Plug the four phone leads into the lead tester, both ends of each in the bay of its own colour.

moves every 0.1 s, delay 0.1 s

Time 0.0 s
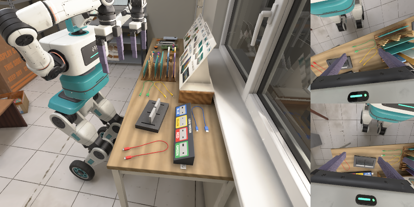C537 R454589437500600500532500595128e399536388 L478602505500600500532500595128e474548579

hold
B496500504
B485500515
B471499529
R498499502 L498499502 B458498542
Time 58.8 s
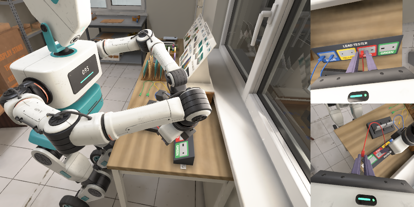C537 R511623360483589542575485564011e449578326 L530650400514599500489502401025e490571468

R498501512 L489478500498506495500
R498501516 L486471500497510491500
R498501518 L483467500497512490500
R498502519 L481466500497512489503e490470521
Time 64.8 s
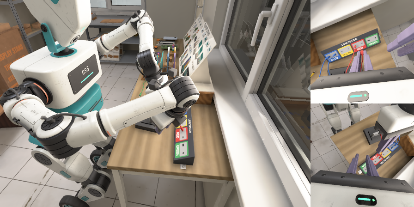C537 R506621369483589542575484564028e446578321 L519633393532594489470499404011e486558472

R495501485 L517526491502488510500
R496499486 L515524494502489509500
R497499488 L511520496502493505500
R499500490 L507515498501496502500
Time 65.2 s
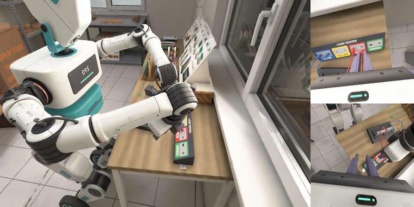C537 R504621362483589542575484564028e443577319 L527645390518598498488500401011e487569461

L504507499
R500500499
hold
hold
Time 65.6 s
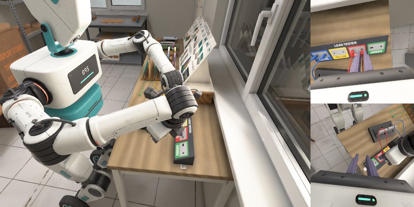C537 R504621361483589542575484564028e443577318 L528647389518598498489500401011e487571460

hold
hold
L500501500501500501500
L501503500
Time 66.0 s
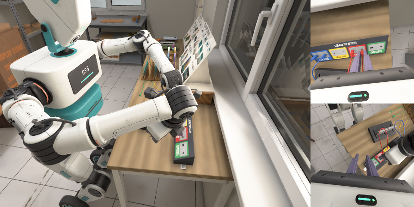C537 R504621361483589542575484564028e443577318 L528647390517599499489500401011e487571459

L502504499501500501500
L502505500
L502506500
L502505500
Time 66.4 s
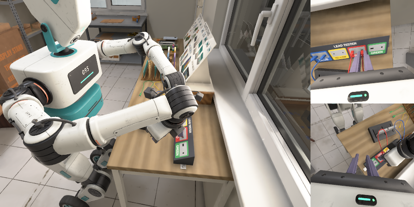C537 R504621361483589542575484564028e443577318 L529649389516599499489501401011e487573458

L503507500
L504509500
L504511500
L505513500
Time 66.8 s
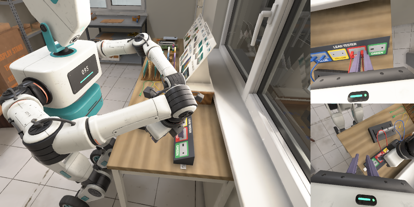C537 R503621361483589542575484564028e443577318 L529650389516599499489501401011e487574457

L505511500
L504510500
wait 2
L502505500
L501501500500500500514
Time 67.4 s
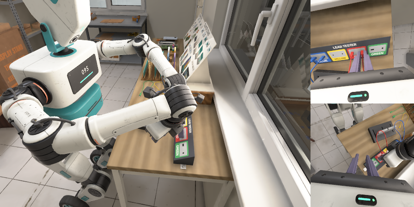C537 R503621361483589542575484564028e443577318 L529650389516599500489501401011e487574457

L500500500
hold
hold
hold
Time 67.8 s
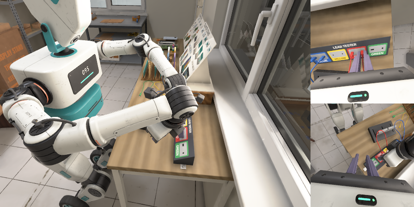C537 R504621361483589542575484564028e443577318 L529650389516599500489501401019e487574457

hold
L500499500
L497494500
L493486500
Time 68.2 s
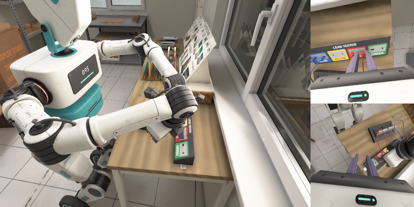C537 R504621361483589542575484564028e443577318 L529649389516599500489501401025e487573457

L488473501
L484463502
L482459502
L482461502
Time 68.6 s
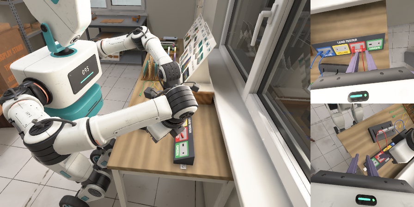C537 R504621361483589542575484564028e443577318 L521632390516599499489501401025e485564461

L486471502
L492482501
R500500500 L496492500
hold
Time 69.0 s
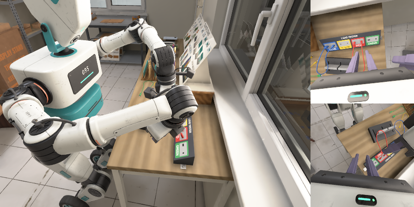C537 R504621361483589542575484564028e443577318 L518625390516599499489501401025e484559462

L500500500
hold
B500500501
B499500510
B496500525
L500500502 B493500542
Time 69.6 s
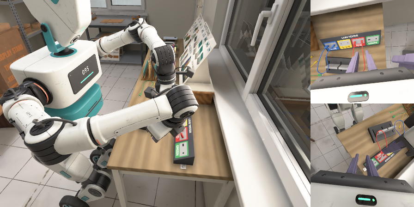C537 R505621365482589542573484566028e446577320 L519625395516599500493501400025e482559465

R500500502 L500500502 B491500554
B490499561
B489499562
R500500500 L500500500 B490499558
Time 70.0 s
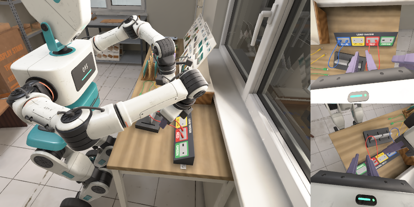C537 R511621385475589538562484577028e461577333 L520625416516599502509501400025e470559482

B492500548
B495500534
R501500498 L500500499 B498500516
R500500497 L500500498
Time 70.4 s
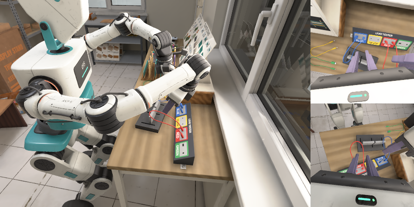C537 R513621402470589534551484585028e470577342 L517625434515599504522501402025e462559491

R500500498
hold
hold
hold
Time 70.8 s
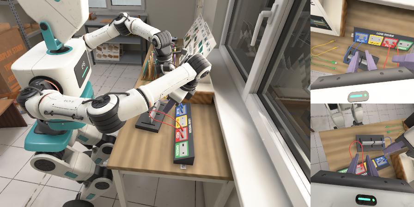C537 R513621401471589535551484584028e469577342 L517625434515599504522501402025e462559491

hold
R498497501500503500500 L497502503
R495494503501506501500 L494504507500501500500
R492491504501508501500 L491505512500507500500
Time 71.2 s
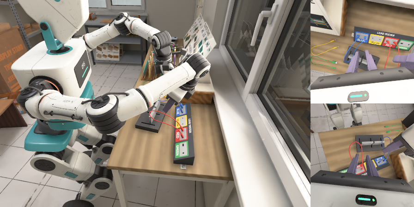C537 R512620401472589536555484582028e468577340 L516626435515599504521501402025e462559493

R491490505501510501500 L487506515501513501500
R490489506501511501500 L485506517501517502500
R490488505501511501500 L485505517501518502500
R491488505502512501500 L485505518501518502500
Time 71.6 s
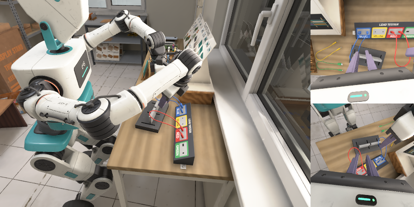C537 R508615404477588542568484572028e465576334 L510629442515599502497503400025e461558505

R490489506502512501500 L485505519501518502500
R490489506501511501500 L484505519501517502500
R490488506501511501500 L484504519501517502500
R490488505502511501500 L484503519502518502500
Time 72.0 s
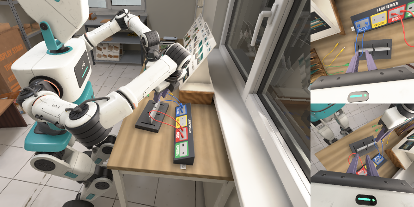C537 R503610406484587547580483558028e460574328 L503631451513599500470504405025e458559517

R490489505502511501500 L484503519502518502500
R491489505501511501500 L484504519501518502500
R491489506501511502500 L484504519501517502500
R490489506501511502500 L484504519501517502500
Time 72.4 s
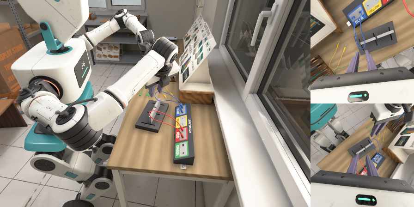C537 R499605409491586551589484543028e456573324 L496632459511599499445505417025e455561527

R490489505501511501500 L485505519501518502500
R490489505502511501500e489492492 L485505519502518502500
R490488505502511501500 L485505518502517502500
R490488505501511501500 L486506516501517501500e490503516
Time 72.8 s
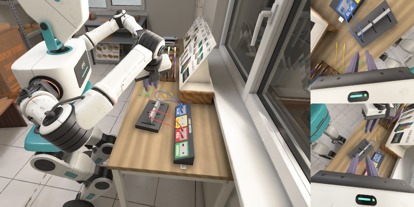C537 R494600411499585553595484526028e452570320 L489634468508600498424505435025e451564536

R490489506501511501500 L487507516501518501500
R490489506501511501500 L487508516501518502500
R490488505501511501500 L487509515501517502500
R490489505501511501500 L488510514502517502500
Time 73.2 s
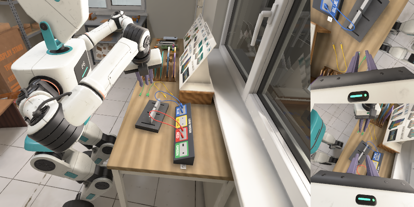C537 R490595414508584554599485509028e448567318 L483638474505600497409504459025e446567544

R490489506502511501500 L490510512502518502500
R491488506502511501500 L491512511501518502500
R491488505501511501500 L492514510501517501500
R490489506501511501500 L493515509501517501500
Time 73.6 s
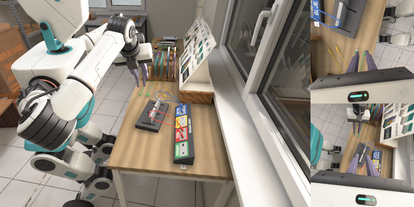C537 R485589416517583553598487489028e445563318 L478644480502600498401502489025e444571548

R490489506501511501500 L494517507501518502500
R490489505501511501500 L495519506501517502500
R490489505501511501500 L496519504501515501500e501506501
R492491504501509501500 L498516502501509500500
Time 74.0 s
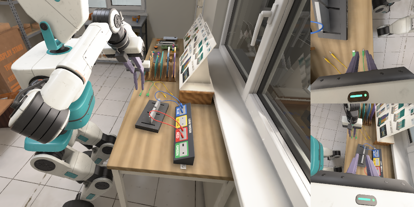C537 R481585418524582551596488473028e443559319 L477652482500600499401500511025e444575550

R494494503501506501500 L499513501
R497497502501503501500 L500507500
L500502500500500500500
R500500500500500500500
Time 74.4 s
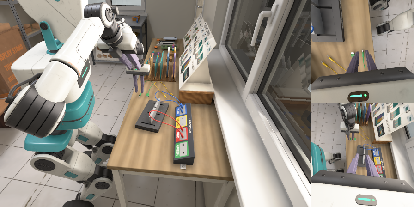C537 R480583419526582551594490468028e442557319 L476655482500600500401500514025e444576550

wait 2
L500503500500501500500
L499508500
L499515500500503500500
L499518499500504500500
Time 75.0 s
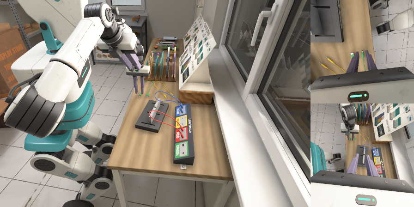C537 R480583419526582551594490468028e442557319 L476659482500600500401500517025e445578550

L499515500500504500500
L499510500
L500505500
hold
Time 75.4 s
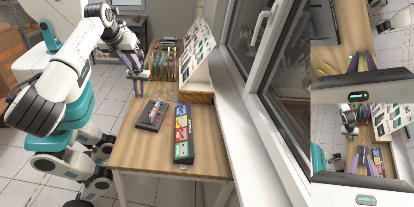C537 R480583419526582551594490468028e442557319 L476664482500600500402500520025e445581549

L500500500
L500500500500500500475
hold
hold
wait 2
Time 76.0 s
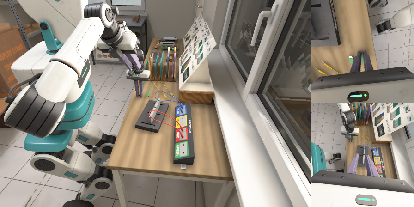C537 R480583419526582551594490468028e442557319 L476664482500600500402500520009e446581549

hold
L500499500
R500502502 L500492500
R501505504 L500484500500499500500
R501507507501502500500 L500477499501494502500
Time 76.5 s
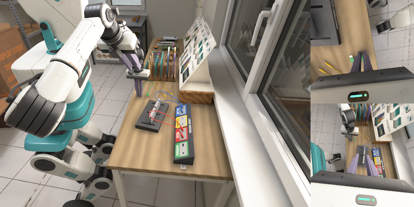C537 R480584420526582550594490468028e443557319 L476660482500600500402500520009e445579550

R500508509502504500500 L501473498502487503500
R500508509502504499500 L501473498503484504500e504483491
R500507509502504499500 L501475497503483504500
R501506509502505500500 L501478496503482504500
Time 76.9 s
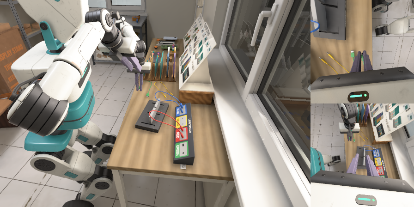C537 R480587424530581551592490462028e444557320 L476648481494600503400495497009e446573546

R501506510502505500500e499493504 L501480496503482504500
R500506510502505499500e499493505 L502482496503483504500
R500505510502505499500 L502483495502483504500
R501505510502505499500 L502485494502483504500
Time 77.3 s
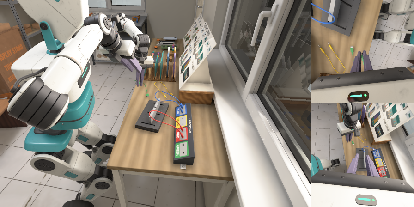C537 R480590429535579551588491454028e444554323 L477640479487599504405489470009e449568542

R500505510502504499500 L502487494503483503500
R500504510502505500500 L503489494503483503500
R500504510502505500500 L503490493503482504500
R500505510502505499500 L503492493503482504500e504492489
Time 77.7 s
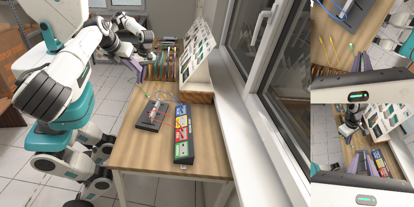C537 R480593434540577550584492446028e445551326 L478634476479598504420485442009e451566537

R500505510502505499500 L503493492502483504500
R500504510502504500500 L503494492502483503500
R501505510502504500500 L503496493503483503500
R501506510502505499500 L503496492503483504500
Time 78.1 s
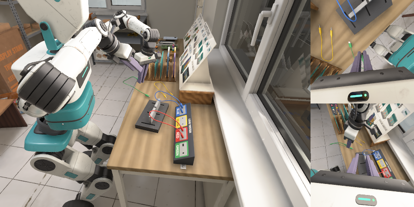C537 R480594438543576549581493441028e447549330 L479632473474596502437484424009e453563533

R500506510502505499500 L503497491502482504500
R500506509502505500500 L503498491502482504500
R500507509502505500500e501491511 L503499491503483504500
R501507509502505499500 L503500491503483504500
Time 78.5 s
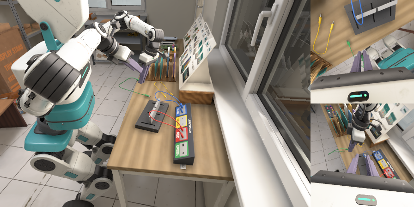C537 R481597442547574548575494435028e448545335 L481631469467595498461484409009e455563529

R501508509502504499500 L503501491503483503500
R500509509502504499500 L503501491502483503500
R500510508502505499500 L503502491502482504500
R501511507502505500500 L504502492502482504500
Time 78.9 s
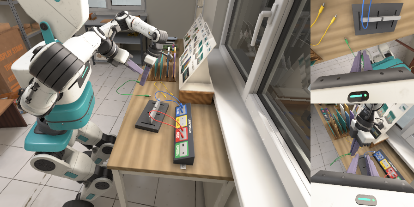C537 R481601446552572546570495429028e449542340 L482631465463593492488486402009e457564526

R502512507502505500500 L504503491503483503500e502498494
R501513507502505499500 L503503491503483503500e502497494
R500514506502505499500 L503503491503483504500
R501515506502505500500 L503503492502482504500
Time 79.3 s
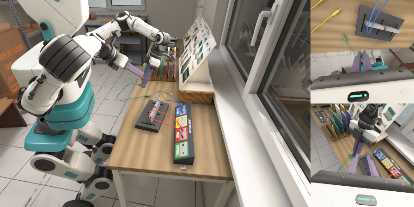C537 R481607449556570544564497424028e452541347 L484633461461591486515491402009e458563524

R502516505502505500500e506498516 L503504492502482504500
R501518505502504499500 L503504492502483503500
R501520505502504499500 L502503492503483503500
R501522503502505500500 L503503492503483504500
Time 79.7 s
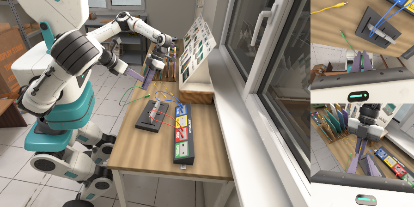C537 R482615451559568542559499419028e456542354 L485634457461590479542497409009e458564524

R501522503501505500500 L503503493502484504500
R502520502e509506515 L502503494501491502500
R501517501e506506509 L501502496
R500510500e504504504 L501501497500500500500
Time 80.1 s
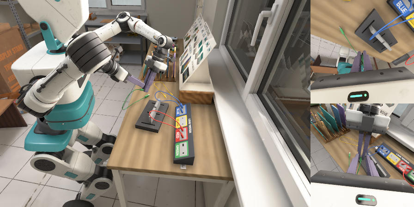C537 R483624452561568540555500417028e460545361 L486635455461589475555500416009e458564523

Re502501501
hold
hold
hold
